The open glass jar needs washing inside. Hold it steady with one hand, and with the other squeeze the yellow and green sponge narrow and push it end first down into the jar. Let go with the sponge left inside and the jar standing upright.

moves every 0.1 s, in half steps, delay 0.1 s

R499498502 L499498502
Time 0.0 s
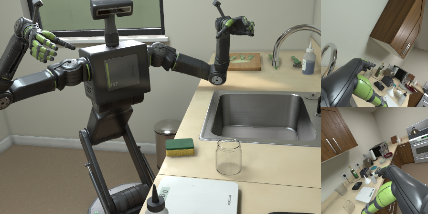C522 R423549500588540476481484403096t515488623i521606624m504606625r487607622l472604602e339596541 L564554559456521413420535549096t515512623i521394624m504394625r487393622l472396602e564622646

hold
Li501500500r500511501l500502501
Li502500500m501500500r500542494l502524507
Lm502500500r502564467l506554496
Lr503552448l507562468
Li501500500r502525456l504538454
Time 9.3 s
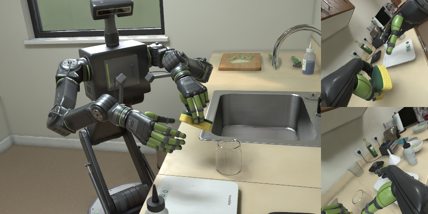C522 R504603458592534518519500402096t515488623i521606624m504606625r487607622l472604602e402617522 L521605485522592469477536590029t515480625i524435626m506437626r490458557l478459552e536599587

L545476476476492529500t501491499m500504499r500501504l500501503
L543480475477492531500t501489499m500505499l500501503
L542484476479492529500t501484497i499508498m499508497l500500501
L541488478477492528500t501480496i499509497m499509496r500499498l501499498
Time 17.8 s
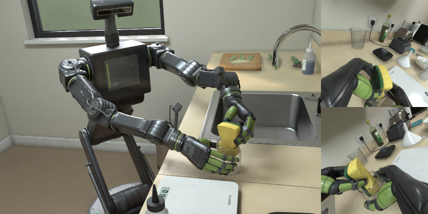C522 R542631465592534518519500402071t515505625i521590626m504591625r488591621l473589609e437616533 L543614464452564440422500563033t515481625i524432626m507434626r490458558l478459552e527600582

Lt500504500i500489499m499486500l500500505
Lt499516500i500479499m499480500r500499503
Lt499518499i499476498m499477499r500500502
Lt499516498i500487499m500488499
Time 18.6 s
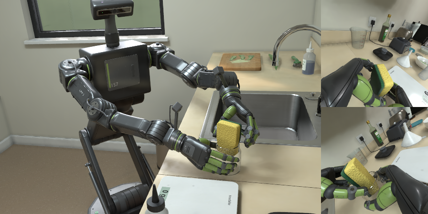C522 R542631465592534518519500402071t515505625i521590626m504591625r488591621l473589609e437616533 L543614465452564440422499563086t515504624i524403625m506405625r490460566l478461559e528601582

L495442504t500498500
L492432507500500497500
L486432512505500494500
L481436516513500489500
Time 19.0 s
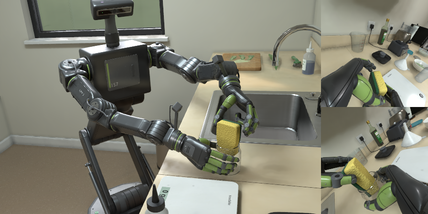C522 R542631465592534518519500402071t515505625i521590626m504591625r488591621l473589609e437616533 L542604465452564440422500563079t515500624i524406625m506406625r490460566l478461559e527595582

L469452519519500484500e482442491
L461478523523500482500e490462500
L463502523517500487500e508494506
L472516521510500493500
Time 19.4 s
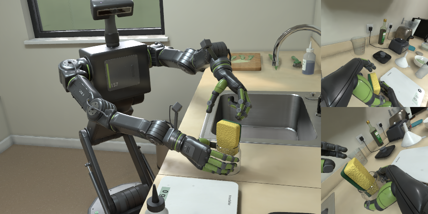C522 R542631465592534518519500402071t515505625i521590626m504591625r488591621l473589609e437616533 L537595469460576449422500562079t515500624i524406625m506406625r490460566l478461559e525585581

L484532515
L491534508
Rm501493500r499495501 L496536505500502500500
L498540503
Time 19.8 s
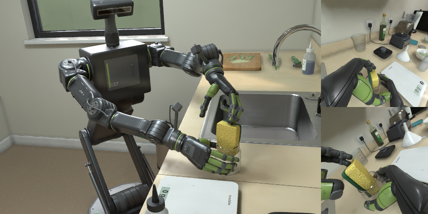C522 R542631466592534518519500402071t515505625i521590626m504591625r488591621l473589609e437616533 L533600472463580452422500562079t515500624i524406625m506406625r490460566l478461559e529591583

L499542502
Rt501526498r500497500 L499542502
L498542503m499501501
L498540503502500501500m499502501
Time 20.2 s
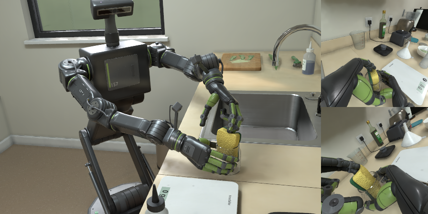C522 R542631466592534518519500402071t515505625i521590626m504591625r487591622l473589609e437615533 L533608472463580452422501563079t515500624i524406626m507405625r490460566l478461559e531596584

L498536503
L499526502
L499524502
L499520502
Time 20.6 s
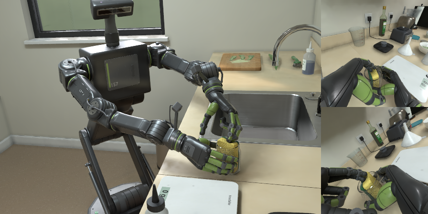C522 R542631466592534518519500402071t515505625i521590626m504591626r487591622l473589609e437615533 L533615472463580453422501563079t515500624i524406626m507406625r490460566l478461559e532601585

hold
L498508503
L498506503m498501500
hold
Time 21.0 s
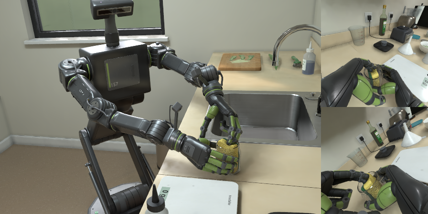C522 R542631466592534518519500402071t515505625i521590626m504591626r487591622l473589609e437615533 L533617472463580452422501563079t515500624i524406626m507406625r490460566l478461559e532602585

L500502503
L498488509499500504500
Rt501521499i500490500m500494500 L498470516495500506500
Rt500508500i500496500m500498500r500499500 L499458532494500508500
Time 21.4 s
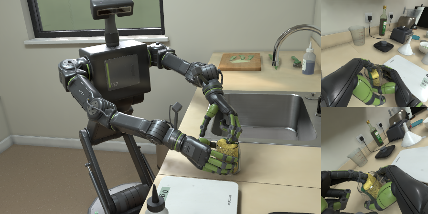C522 R542631466592534518519500402071t515505625i521590626m504591626r487591622l473589609e437615533 L533615473462579451422501562079t515500624i524406626m506406625r490460566l478461559e533602585

Rt500499500i500501500m500501500r500501500l500501500 L497450548491500508500e547506534
Rt500497500i500503500m500503500r500503500l500503499 L497448565488500509500m501500500
Rt500496500i500505500m500505500r500505500l500505498 L496456576491502508500
Rt500486499i500511500m500515500r500512500l500513494 L495466578492502507500m501499500
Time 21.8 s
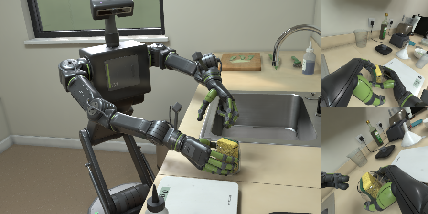C522 R542631465592534518519500402076t515502625i521592626m504593626r487593622l473590609e437616533 L533606484458573446422501562078t515500624i524406626m506407625r490460566l478461559e543605593

R494494505t500486498m500513500 L494474572492502507500
R477486501t500490498r501508500 L495484558495500506500
R454480496t500497499i500504499r501505500l499506497 L495490544498500503500
R431470489l499505497 L497492525
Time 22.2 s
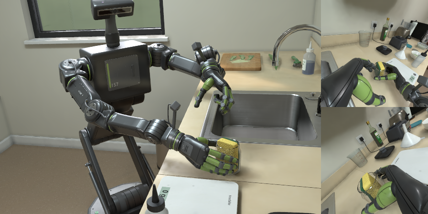C522 R539629465592535518519500402096t515488623i521603625m504606626r487604622l473600605e434617532 L532601497455568443422500562079t515500624i524406626m506406625r490460566l478461559e551610604

R417460488l499504498 L496496509
R417452488
R423450490e440506483
R440452493
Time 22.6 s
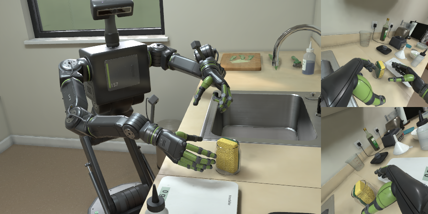C522 R522621462592534518519500402096t515488623i522605624m504606626r488607622l472604602e417621526 L532601499454568443422500562079t515500624i524406626m506406625r490460566l478461559e553611606

R460460498 L500498503499500502500
R480474500498500499500
hold
hold
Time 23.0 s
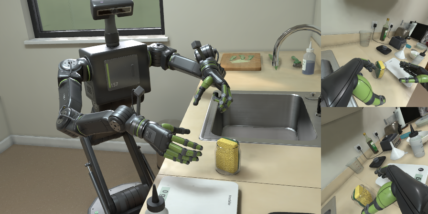C522 R515614461592534517519500402096t515488623i522605624m504606626r488607622l472604602e410620524 L532601499454568442422500562079t515500624i524406626m506406625r490460566l478461559e553611606

hold
R498496503
hold
L499496502
R499498502
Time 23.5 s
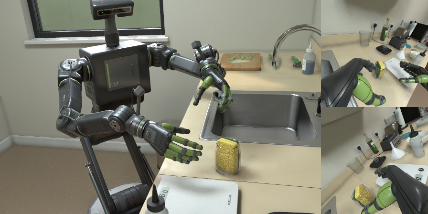C522 R515614461592534517519500402096t515488623i522605624m504606626r488607622l472604602e410621524 L532601499454568442422500562079t515500624i524406626m506406625r490460566l478461559e553611606

hold
hold
hold
hold
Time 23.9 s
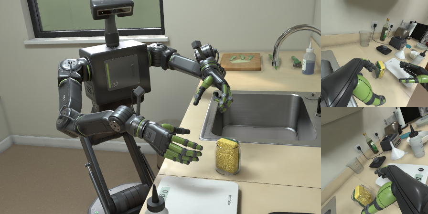C522 R515614461592534517519500402096t515488623i522605624m504606626r488607622l472604602e410621524 L532601499454568442422500562079t515500624i524406626m506406625r490460566l478461559e553611606

hold
hold
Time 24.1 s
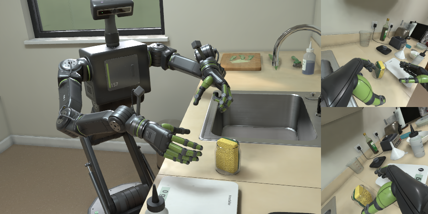C522 R515614461592534517519500402096t515488623i522605624m504606626r488607622l472604602e410621524 L532601499454568442422500562079t515500624i524406626m506406625r490460566l478461559e553611606

hold
hold
hold
hold
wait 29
done
